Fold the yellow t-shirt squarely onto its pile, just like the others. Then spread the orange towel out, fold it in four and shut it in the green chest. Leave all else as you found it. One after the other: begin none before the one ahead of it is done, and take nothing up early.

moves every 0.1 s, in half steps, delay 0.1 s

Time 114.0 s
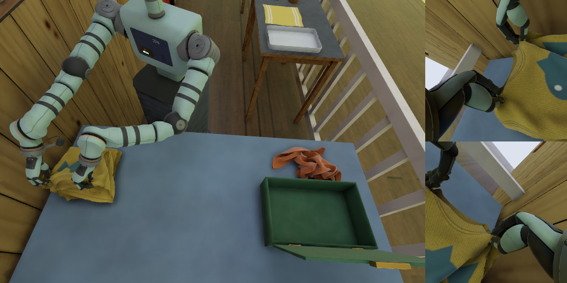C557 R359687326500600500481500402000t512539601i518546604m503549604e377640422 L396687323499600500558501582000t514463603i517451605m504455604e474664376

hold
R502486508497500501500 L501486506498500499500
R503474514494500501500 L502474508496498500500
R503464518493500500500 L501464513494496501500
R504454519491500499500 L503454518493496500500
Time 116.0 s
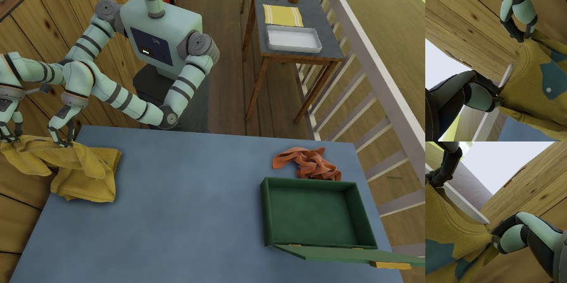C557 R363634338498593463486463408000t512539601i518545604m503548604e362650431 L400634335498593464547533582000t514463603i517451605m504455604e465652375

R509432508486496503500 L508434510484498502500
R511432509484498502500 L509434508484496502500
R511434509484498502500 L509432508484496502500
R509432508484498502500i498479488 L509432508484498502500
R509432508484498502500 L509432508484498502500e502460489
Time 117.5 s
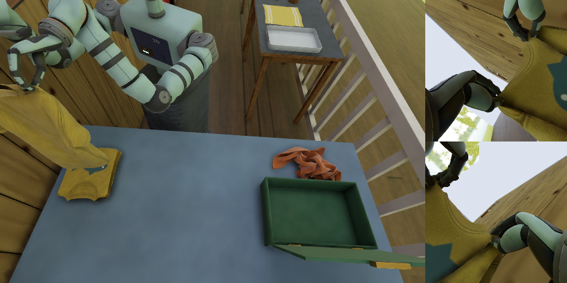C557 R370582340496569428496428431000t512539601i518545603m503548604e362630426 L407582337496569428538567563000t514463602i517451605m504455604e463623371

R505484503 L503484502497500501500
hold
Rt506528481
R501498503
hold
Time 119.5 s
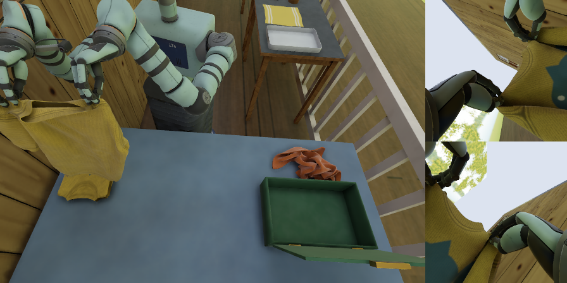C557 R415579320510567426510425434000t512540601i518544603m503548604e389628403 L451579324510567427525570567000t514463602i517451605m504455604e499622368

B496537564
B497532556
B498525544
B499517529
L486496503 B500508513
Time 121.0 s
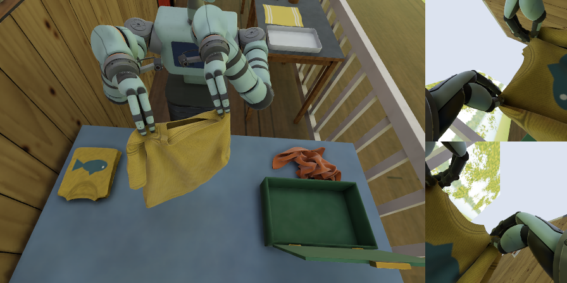C557 R474578308528566431525425439000t512540601i518544603m503549604e429628382 L509578321528567431508570571000t514463602i517451605m504455604e545621375

hold
hold
hold
hold
hold
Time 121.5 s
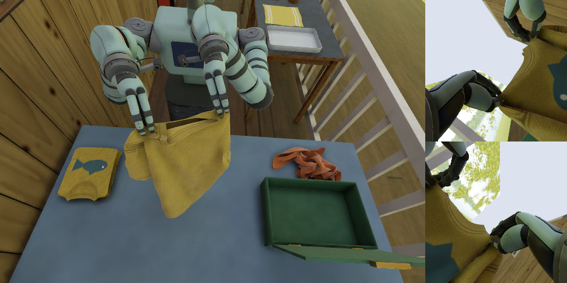C557 R474578308528566431525425439000t512540601i518544603m503549604e429628382 L509578321528567431508570571000t514463602i517451605m504455604e545621375

hold
hold
hold
hold
hold
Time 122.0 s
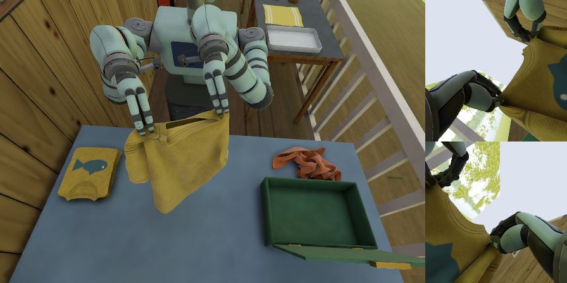C557 R474578308528566431525425439000t512540601i518544603m503549604e429628382 L509578321528567431508570571000t514463602i517451605m504455604e545621375

hold
hold
hold
hold
hold
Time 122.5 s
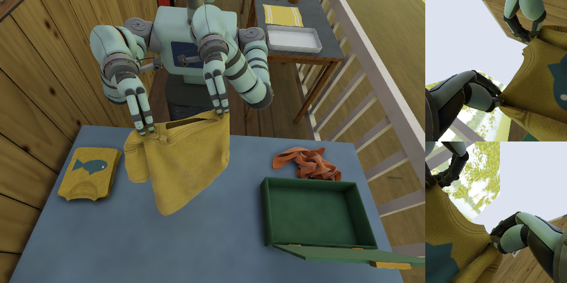C557 R474578308528566431525425439000t512540601i518544603m503549604e429628382 L509578321528567431508570571000t514463602i517451605m504455604e545621375

hold
hold
hold
hold
hold
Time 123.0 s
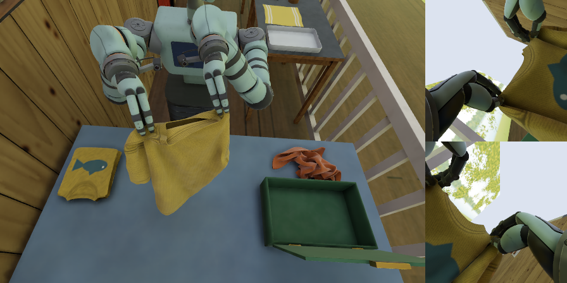C557 R474578308528566431525425439000t512540601i518544603m503549604e429628382 L509578321528567431508570571000t514463602i517451605m504455604e545621375

hold
hold
R497496501499504502500 L499498494499504502500
R491496496498508503500 L495498482497510501500
R488498490496514502500 L493498470496514500500
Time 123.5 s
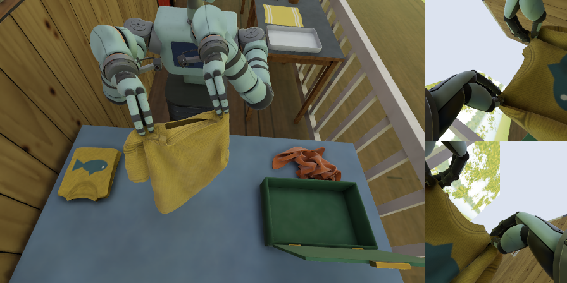C557 R473578308527566430525425439000t512540601i518544603m503549604e429628382 L508578320527567431509570571000t514463602i517451605m504455604e545621375

R484498485495518504500 L490498460494518501500
R481500478494520506500 L488498449493522503500
R477500473494522506500 L486500441493524503500
R477502469492522505500 L485502438492524505500
R478504464492520505500 L486502436492522505500
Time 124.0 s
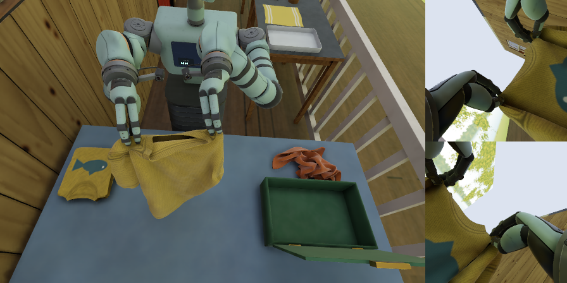C557 R468579301512564424517423438000t512540601i518545604m503549604e429628382 L504579307514564424520573565000t514463602i517451605m504455604e552620375

R483504460492518505500 L487504435491520503500
R484504459492516505500 L490504434491518503500
R488508456492512505500 L494506435492516505500
R493510452491508503500 L496508436492512505500
R496512447490504501500 L495514437491508503500
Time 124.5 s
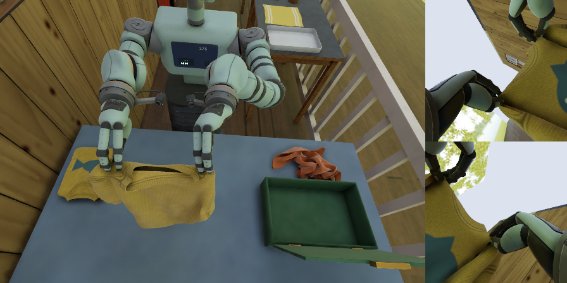C557 R463581289497559419511420441000t512540601i518545604m503549604e430625382 L501581288498559419528578556000t514463602i517451605m504455604e553618375

R498518444490502501500 L497520438490504501500
R496524443490500501500 L497526441490500501500
R497532446493498500500 L497532446490498501500
R497542460494498498500 L497542460493498500500
R497552475 L498552477496498500500
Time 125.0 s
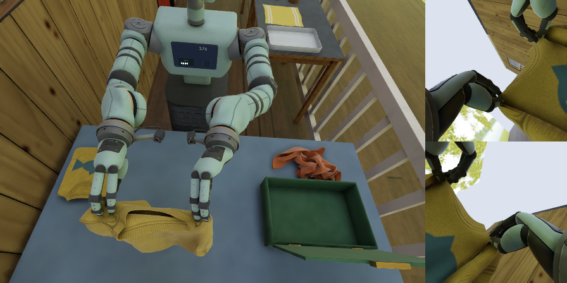C557 R462588272495552415511416448000t512540601i518545604m503549604e435619382 L500587270495552415528583549000t514463602i517451605m504455604e545615375

R499558494500500500500 L499560497500500500500
R501562513504500500500 L501564513506500499500e521544497
R500564522507500500500 L501564520508500498500
R500562526510500499500 L501562524510500499500
R499560531513500499500 L502560530512500500500
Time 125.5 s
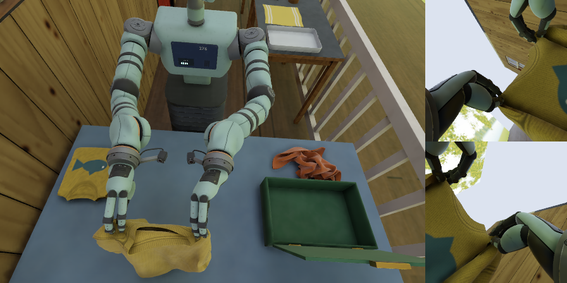C557 R462605270496553416511416446000t512540601i518545604m503549604e433630382 L500605268496554416529581551000t514463602i517451605m504455604e547626375

R500558533512500500500 L502558534512500500500
R501556539510500499500e481554511 L502556537510500499500
R503554543510500499500e480552513 L502554542510500499500
R501550546512500500500e486552515 L501550546511500498500
R502546549512500500500 L502548549513500499500
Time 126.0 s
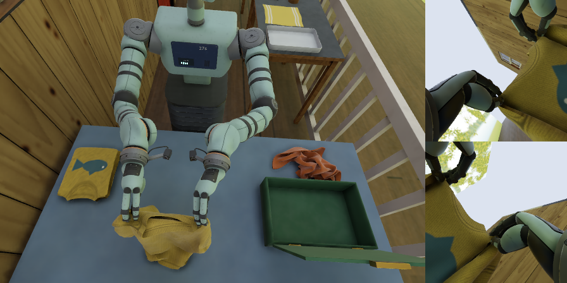C557 R462622280496562422510422438000t512540601i518545604m503549604e428647385 L500622277496562422529576558000t514463602i517451605m504455604e555640376

R504544550513500499500 L504544550512500500500
R503544552513500499500 L503542552512500500500e524536515
R501542553512500500500 L501542553512500500500
R504538550510500499500 L503540552510500499500
R501524532 L501522532
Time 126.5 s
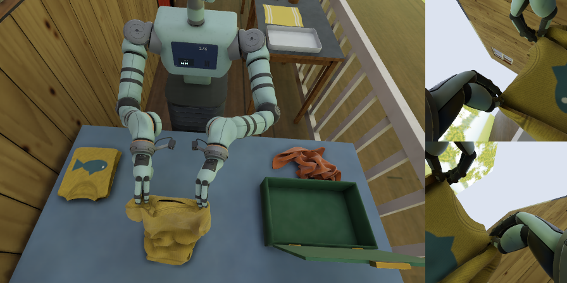C557 R463634292496569428510429431000t512540601i518545604m503549604e426662391 L501634290496569428529570565000t514463602i517451605m504455604e562652380

R500506512 L501506510503500499500
hold
hold
hold
hold
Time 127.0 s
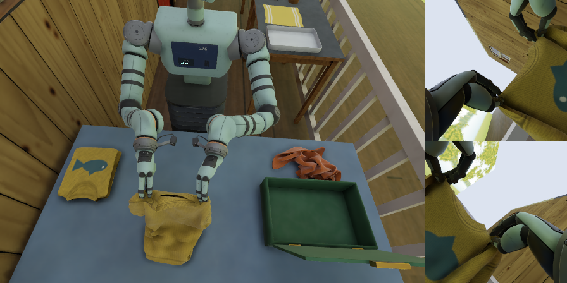C557 R463639297497572431510431428000t512540601i518545604m503549604e426666393 L501639295497572431529567568000t514463602i517451605m504455604e563655382

L500494504
R501496503 L501494506
hold
R501496503
hold
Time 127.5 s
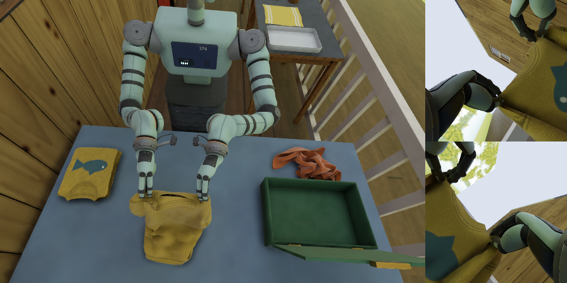C557 R463639297497572431510431428000t512540601i518545604m503549604e426665393 L501639295497572431529567568000t514463602i517451605m504455604e563655382

L499496502
R500502512503500499500 L501504510503500499500
R503520533509500501500 L504522531507500500500
R504536550512500500500 L505536548512500500500
R505540555512500500500e488532523 L503540554513500499500
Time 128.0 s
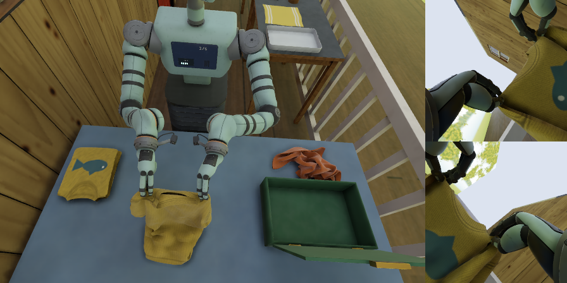C557 R464641300496574433510433426000t512540601i518545604m503549604e426668395 L502641298497574433530565570000t514463602i517451605m504455604e564657383

R503540554512500500500e475524520 L502542556513500499500
R501542553513500499500e485528524 L501542553512500500500
R501544550513500499500e499534528 L503544552512500500500
R501544550513500499500e500532529 L503546552513500499500
R504546550514500500500e492528528 L504546550513500499500
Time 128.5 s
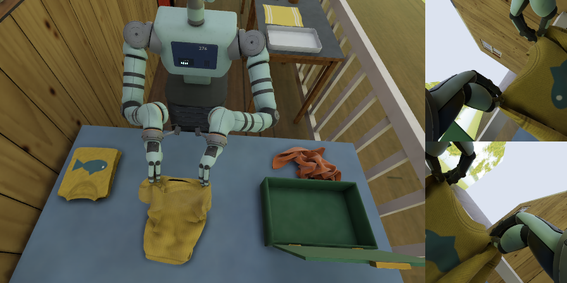C557 R464654315497581441510442419000t512540601i518545604m503549604e423677402 L502654312497581441530557577000t514463603i517451605m504455604e567668389

R504546550514500500500e484520525 L502546549513500499500
R502546549514500500500e487522527 L500546548514500500500
R502548549514500500500e497528531 L500546548514500500500
R503548547514500500500 L502548549514500497500
R503546547514500500500 L503548547514500497500e510524525
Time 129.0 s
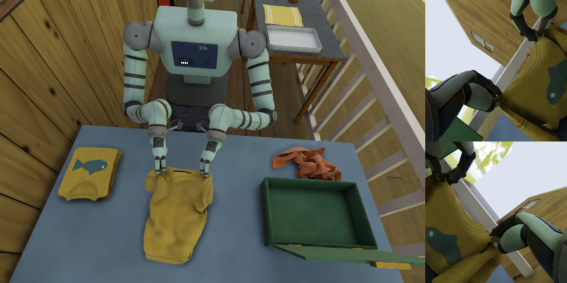C557 R465668328498588452509452413000t512541601i518545604m503549604e421685411 L503668326497587452530547583000t514463603i517451605m504455604e569677397

R503546547514500500500e496524533 L503548547514500500500e512522526
R502548549514500500500e486520529 L503548547514500500500
R502548549514500500500e483516527 L502546549514500500500
R502546549514500500500e489518531 L502546549514500500500
R501544550514500500500 L501544550514500497500
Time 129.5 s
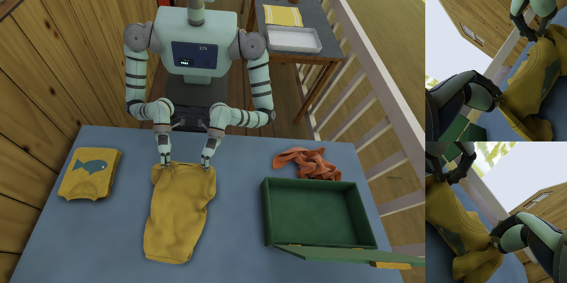C557 R466682342498593464509464407000t512541601i518545604m503549604e419692420 L504682339498593463530535588000t514463603i517451605m504455604e571684405

R501544550514500500500t506527482m501487494 L503544552514500497500
R503544552514500500500 L503544552514500500500
R503542552514500500500i498479488 L503542552514500500500
R503540554516500498500 L503540554514500500500
R502540556516500498500e502516542 L502538556514500500500
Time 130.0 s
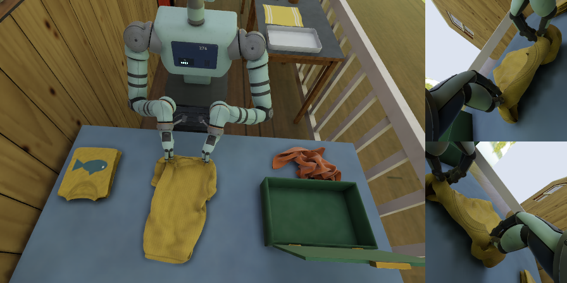C557 R467695356499597476509476403000t511541601i518545604m502549605e419698432 L505695353499597476531523592000t514463603i517451605m504455604e572691416

R502538556514500500500e500514540 L502538556516500498500
R502536556514500500500t507527482e502512544 L504536557516500498500
R503534559514500500500e504512545 L504536560514500500500
R503534562514500500500e503510547 L504534560513500499500
R504532557514500500500e502510544 L504530557513500499500
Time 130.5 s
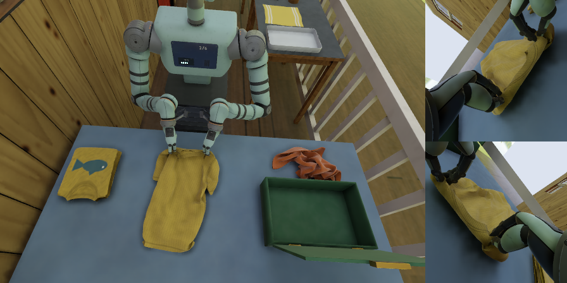C557 R467706371500599489509489401000t511541601i518545604m502549605e419702445 L506707369499599489531510595000t514463603i517451605m504455604e573696427

R502524549512500500500e502506537 L501524550513500499500
R502520542510500499500e501504532 L502522542510500499500
R501514532507500500500 L501514532507500500500
R500508522504500500500i498478487 L501508520506500499500
R500502512 L501502510
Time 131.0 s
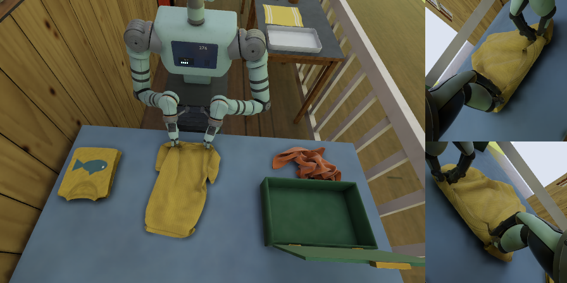C557 R468714384500600499509499400000t511541601i518545604m502549605e419704455 L506714382500600499531501595000t514463603i517451605m504455604e575699436

R500500504
hold
hold
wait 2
R500498500 L500500500
hold
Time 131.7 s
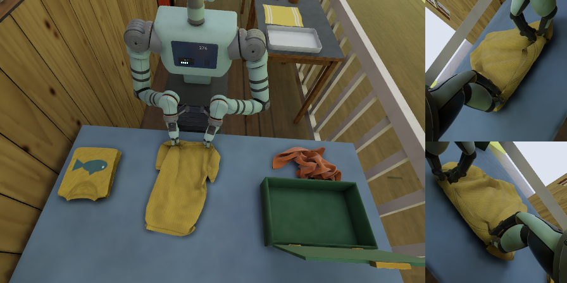C557 R468714386500600500509500400000t511541601i519545604m502549605e419704456 L506714383500600500531499595000t514463603i517451605m504455604e574699437

hold
R499498502
hold
Ri497478488
Rt505522487i498482491m502489495 Lt501490496i500511496m500502499
R501498503t503506497i498492497m502494498 Lt500499499i500505498m500499500
R500498504t502490503i499504501m502501500 L500496504t499508502i500499500m500495501
R500496504t502489504m502500500
R500496504t503483504i500509501m501504500 L500498504t499512502i500494500m500492501
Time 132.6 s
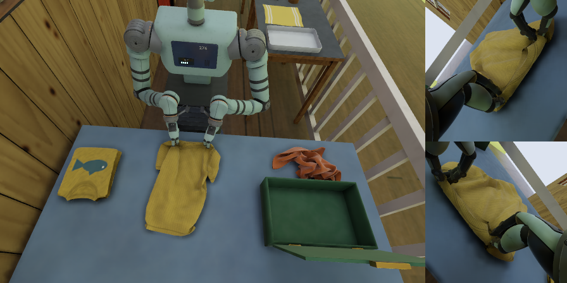C557 R468715386500600500509500400000t510539601i517546605m503549605e419704456 L506715383500600500531499595000t514465603i518452605m504454604e574699437

Rt502489502i501504500m500501500 L500498504t499505501i500498500m500497501
R500498504t500490500i500507500m500506500 Lt500507500i500494500m500494500
Rt500500499i501500500m500501500 L500496504t500501500i500499500m500499500
R500496504t499497499i500505500m500506500 Lt500506500i500494500m500494500
Rt499500500i500501500m500502500 L500498504t500501500i500499500m500499500
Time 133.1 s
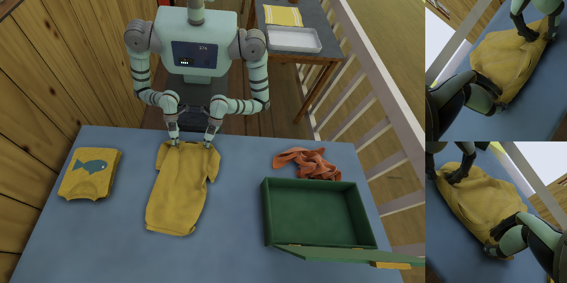C557 R468714386500600500509500400019t513523605i518554605m504554605e419704457 L506715384500600500531499595016t513475605i518446605m504446605e574699438

Rt500494500i500507500m500507500 L500498504t500506500i500494500m500494500
R501498503t500495500 Lt500505500i500495500m500495500
L501496503
R501496503
hold
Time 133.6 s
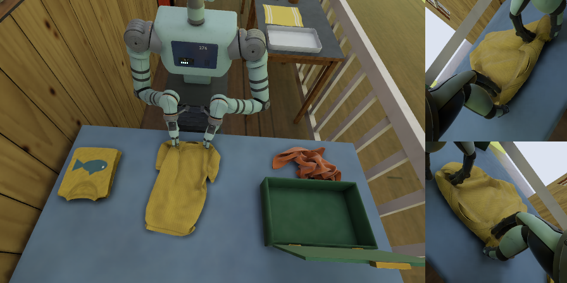C557 R468714387500600500509500400030t513518604i518560605m504560605e419704457 L506714384500600500531499595029t512481605i518440605m504440605e574699438

hold
R499498502
R499494502t500498500i500501500m500502500 L499494502t500502500i500498500m500499500
R500486504e501500491 L501484503e500500493
R500474504t500496500i500504500m500504500e499500483 L502474504t500504500i500496500m500496500
R498464503e503498476 L502464504
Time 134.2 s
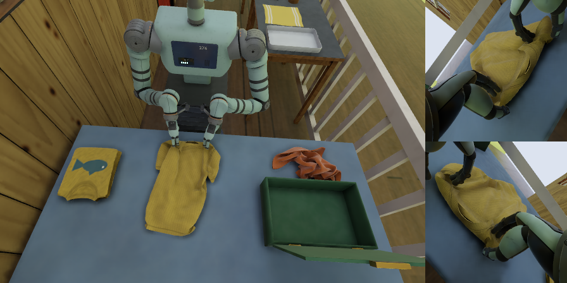C557 R468713387500600500509500400033t513517604i518562605m504562605e420704456 L506713385500600500531499595032t512483605i518438605m504438605e574699437

R493454503t500496500i500504500m500504500e507496471 L503452502t500504500i500496500m500496500
R491444503t500496500i500504500m500503500e508496465 L508444503t500504500i500497500m500496500
R484442499500498500500e502492461 L517444499500502500500
R472448492502492501500e492490461 L527448491500506500500
R461456482502486501500m500501500e478488464 L536454485500510500500
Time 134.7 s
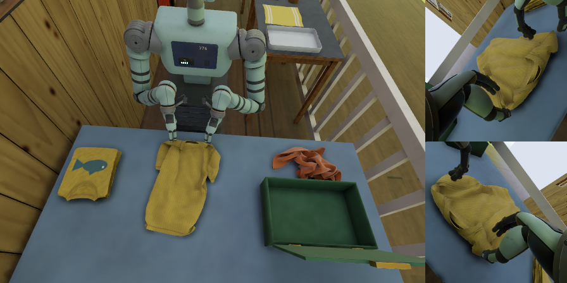C557 R466700387500600500510500400043t512512604i518567605m503567605e420703448 L509701385500600500532500595042t512488605i518433605m504433605e568701436

R456466476500484500500e454484464 L541464481498512499500
R452472474500482500500e444480469 L545472479498514499500
R451476473500480500500 L547476475500516500500
R449480472500478500500 L548480474500516500500e539482487
R449484472500478500500 L548484474500514500500e535484494
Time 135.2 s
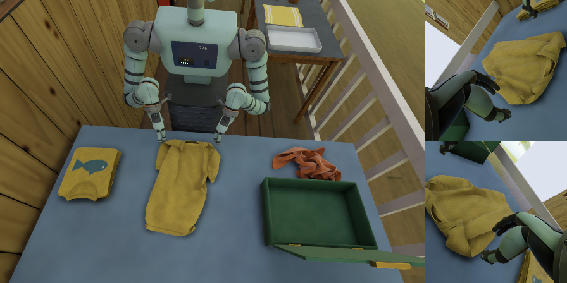C557 R454692380500600501525501403044t512511604i518568605m503568605e409698439 L520692379500600500543500590044t512489605i518433605m504432605e575697431

R450486470498478499500 L547486475498516499500e535484497
R448490469498478499500 L548490474498516499500e532484499
R449494472500480500500 L545492474500514500500e526488500
R459494476500484500500 L540494478500512500500e519490500
R467496481500486500500 L532496483500510500500
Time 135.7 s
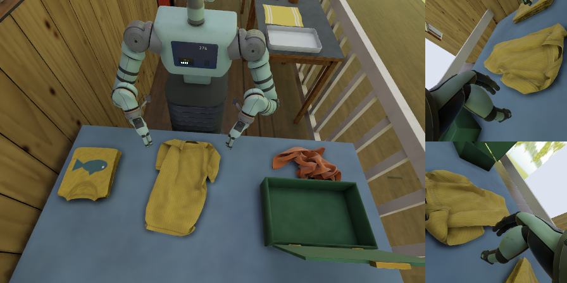C557 R439689372501600501545500411044t512511604i518568605m503568605e398693438 L533689371500600500556500583044t512489605i518433605m504432605e584693430

R474496485499490502500 L524496489498508499500
R484496492499494502500 L514496493498506499500
R494498498
hold
hold
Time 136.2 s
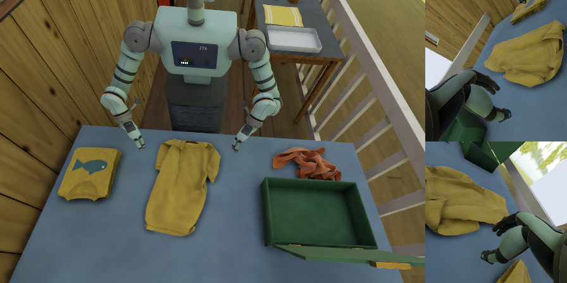C557 R433689368500600501553501415044t512511604i518568605m503568605e395691437 L539689367500600500562500579044t512489605i518433605m504432605e587691430

R506498506500498500500 L491500506500502500500i500499500
R513500513500494500500m500501500 L484500511500504500500
R519502519500490500500 L474502514500508500500
R525506523498488499500t500499500i499501500 L465506518500512500500t501501500i500499500m500499500
R531510529498486499500e518516516 L456512520500514500500e474514500
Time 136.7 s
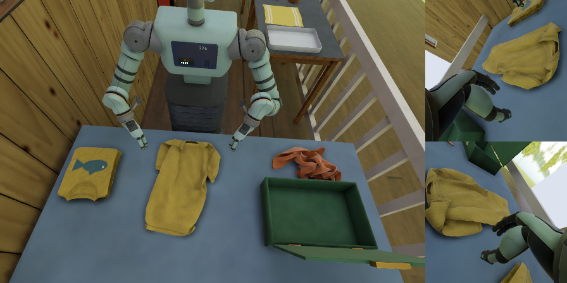C557 R436690370500600501556501417045t512511604i518568605m503568605e395691438 L535689369500600500564500577044t512489605i518432605m504432605e586692430

R536516533500486500500t500498500m500501500e521518519 L452516524500516500500t500502500i500499500e466518504
R537520531500484500500i500501500e520516520 L452520524500516500500t500501500i500499500m500499500e467518507
R535526530500484500500m500501500e523518524 L453526522500516500500t500501500i500499500e468518513
R533530526500484500500e526518526 L456532520502516501500i500499500e468518517
R533534523500484500500e527518529 L458534518502516501500
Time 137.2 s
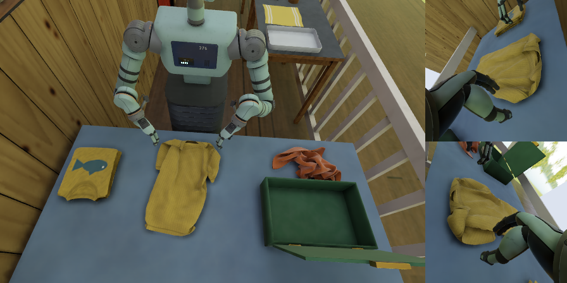C557 R445695378500600500567500426047t512509604i517569605m503569605e400696443 L523695375500600500575500566047t513490605i518431605m504431605e578696432

R530538519500484500500e528518530 L461538516500514500500
R528542516500486500500 L468542513499514502500
R523542512500488500500 L476542508499512502500
R516536508500492500500 L484536506500508500500
R511528505500494500500 L491526503500504500500
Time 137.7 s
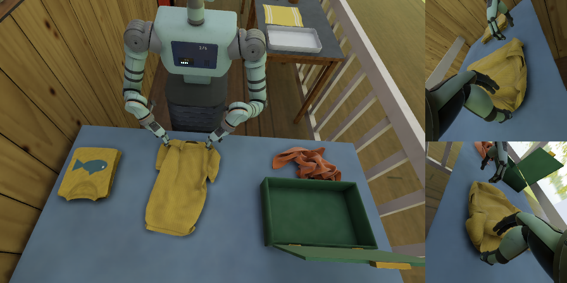C557 R453707382500600500577500436048t512509604i518569605m503569605e408700451 L513707378500600500583500555047t513491605i518431605m504431605e571700438

R507520504 L493520503500504500500
R502508501
L499500502
hold
hold
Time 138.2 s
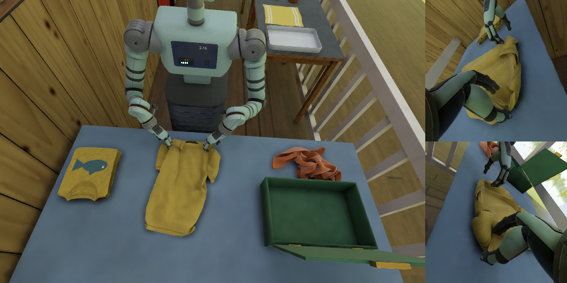C557 R455712383500600500579500438048t512509604i518569605m503569605e409701454 L511712378500600501585500553047t513491605i518431605m504431605e570701441

R498502503t500502500i500499500 L503502502t500499500i500501500
R497506505i500498500m500498500 L505506503t500498500i500502500m500502500
R497508505t501507500i500496500e507504512 L503508502t500495500i500503500
R496508502t500502500i500498500m500498500 L502508504t500498500i500502500m500502500
R496508502t500506500i500496500m500498500 L504508505t500497500i500502500
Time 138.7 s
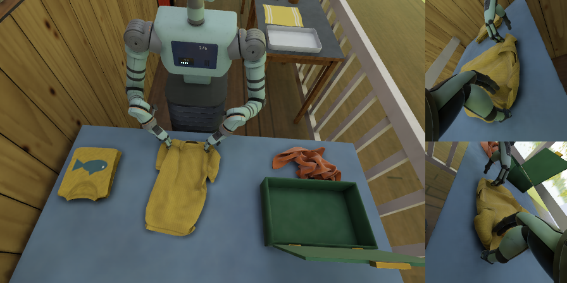C557 R454713383500600500579500438044t513511604i517567605m503568605e410702456 L512713378500600501585500553044t513489605i518432605m504432605e570701442

R495508504t501513498i500491499m500495499 L505508503t500491499i500506500m500504500
R495510504t500501500i500498500m500499500 L503508502t500499500i500501500m500501500
R497508505501498498500t500497500i500501500m500499500 L502508504497500501500t500492499i500505499m500504499
R498504503 Lt500503500i500499500m500501500
R499500502500500500500 Lt500503500
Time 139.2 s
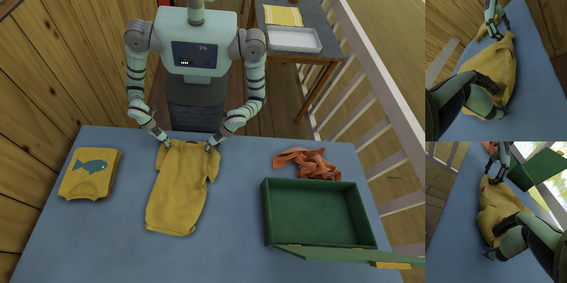C557 R453716384500600500579500439034t513518604i517563605m503565605e410702458 L513716379500600500585500553035t513483604i518436605m504435605e571702445

Ri500501500 Lm500499500
hold
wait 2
R501500503 L501500503
R501502503
hold
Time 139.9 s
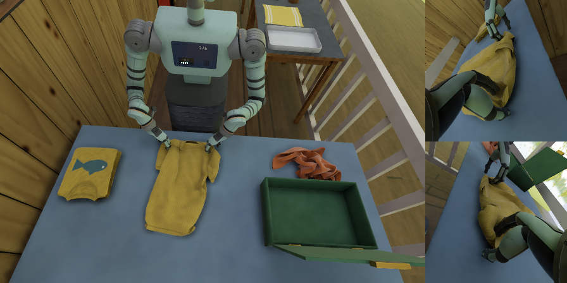C557 R453717384500600500579500439038t513514604i518565605m503565605e410702458 L513717379500600499585500553038t513486604i518436605m504435605e571702445

R502500501 L500498500
R500502500 L500500500
R499502502
R499502502t500501500i500499500m500499500 L501500503t500499500i500501500m500501500
R499502502t500502500i500498500 Lt500497500i500502500
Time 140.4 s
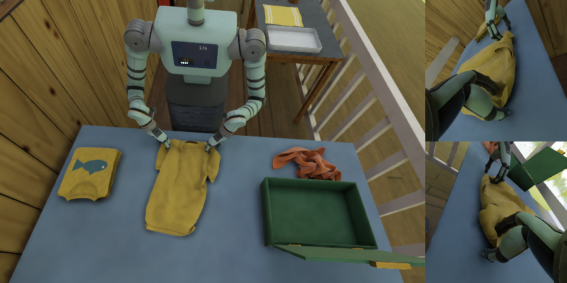C557 R453718384500600500579500439038t513514604i518565605m503565605e410702459 L513717379500600499585500553038t513486604i518436605m504435605e571702445

R499502502t500500501i500499500 Lt500499500i500501500m500500501
Rt500503500i500498500 L502500501t500496500i500502500m500501500
R498502503t500510499i500493499m500496500 Lt501490498i500506499m500503499
Rt500503500i500497500m500497500 Lt500498500i500502500m500504500
Rt500503500i500497500m500499500 L501498503t500497500i500503500m500502500
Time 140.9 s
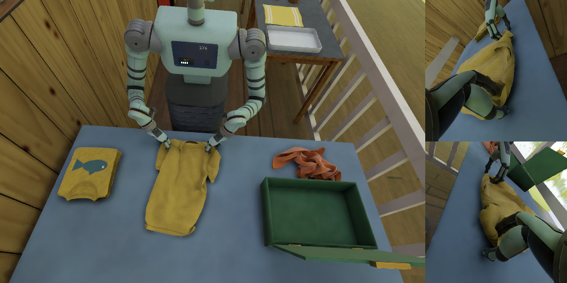C557 R453718384501600500579500439034t513517604i517563605m503564605e410702459 L513718379500600499585500553031t513482604i518438605m504436605e571702446

Rt500497500i500501500m500498500 L501500503t499504501i500499501m500499501
Rt500499500i500500501m500499500 Lt500499500i500501500m500501500
R498502503i501500500m500500501 Lt500493499i500505499m500503499
Rt500506499i500496499m500499500 L501500503t500499500i500501500m500503500
R498502503t500501500i500498500m500497500 Lt500496499i500504499
